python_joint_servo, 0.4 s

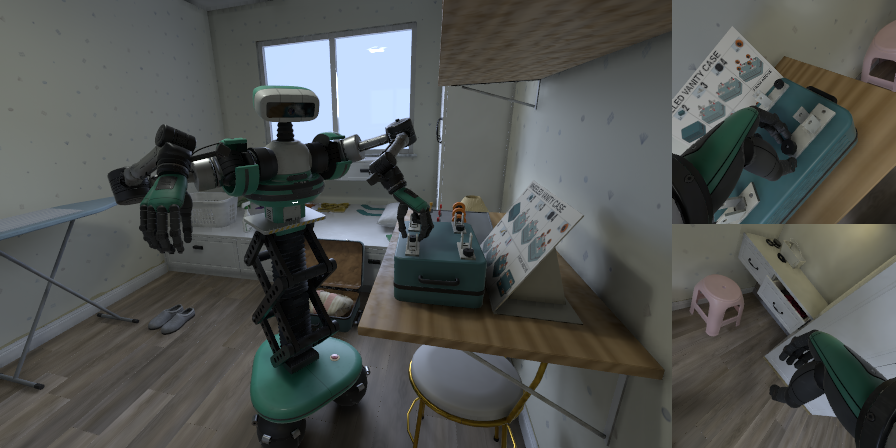R joints 134 98 -108 115 -114 88 -131, 422 -490 1116, 1 1 -100, 82 -57 0, 42, tips 15 18 125, 21 75 125, 4 76 125, -12 76 122, -28 78 109. L joints 115 31 -113 101 68 -73 93, 553 87 1015, 0 -2 -100, -95 -31 1, 31, tips 15 -24 125, 23 -69 125, 6 -69 126, -10 -40 66, -22 -40 59. Torso joints 281. Base. Camera 1102 -626 1336, -75 59 -30, 63 78 -4
right.servo_j([2.347, 1.713, -1.877, 2.012, -1.992, 1.529, -2.291])
right.gripper.move(0.042)
right.move_thumb(0.015, 0.018, 0.125)
right.move_index(0.021, 0.075, 0.125)
right.move_middle(0.004, 0.076, 0.125)
right.move_ring(-0.012, 0.076, 0.122)
right.move_little(-0.028, 0.078, 0.109)
left.servo_j([2.015, 0.544, -1.965, 1.764, 1.179, -1.282, 1.625])
left.gripper.move(0.031)
left.move_thumb(0.015, -0.024, 0.125)
left.move_index(0.023, -0.069, 0.125)
left.move_middle(0.006, -0.069, 0.126)
left.move_ring(-0.010, -0.040, 0.066)
left.move_little(-0.022, -0.040, 0.059)
torso.move(0.281)
base.move(0.000, 0.000, 0.000)

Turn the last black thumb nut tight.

right.servo_j([2.346, 1.715, -1.878, 2.011, -1.992, 1.527, -2.292])
right.move_thumb(0.015, 0.019, 0.124)
left.servo_j([1.949, 0.249, -1.942, 1.399, 1.406, -1.731, 2.216])
left.gripper.move(0.021)
left.move_thumb(0.015, -0.030, 0.125)
left.move_index(0.023, -0.065, 0.126)
left.move_middle(0.007, -0.064, 0.126)
torso.move(0.282)
